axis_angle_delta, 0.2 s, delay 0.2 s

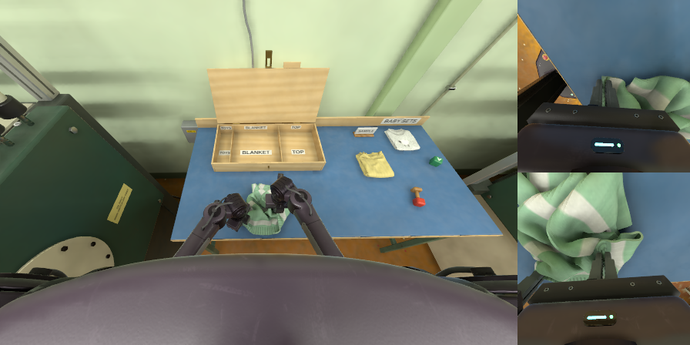R 400 -83 41, 0 0 -100, 1 -100 0, 4. L 350 79 15, 1 -1 -100, 89 -45 1, 5. Base. Head 0 57. Camera 122 0 786, 54 0 -84, 0 -100 0

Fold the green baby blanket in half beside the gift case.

right position: 0.0 0.0 0.0; gripper: 0.2
left position: 0.2 -0.1 -0.3; rotation: 0.43 0.90 0.03 0.1; gripper: 0.0
base: 0.0 0.0 0.0
